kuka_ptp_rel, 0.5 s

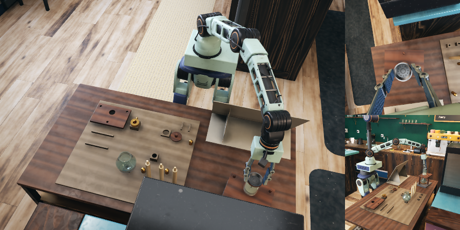R joints -31 60 -11 43 6 66 19, 693 307 1050, 21 1 -98, 8 -100 0, 57. Torso joints 445. Base. Camera 1271 115 2060, -61 -14 -78, -25 97 1

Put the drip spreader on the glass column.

PTP_REL {A1 -0.08, A2 -0.11, A3 -0.05, A4 0.23, A5 -0.06, A6 -0.16, A7 0.03}
GRIP(75.0)
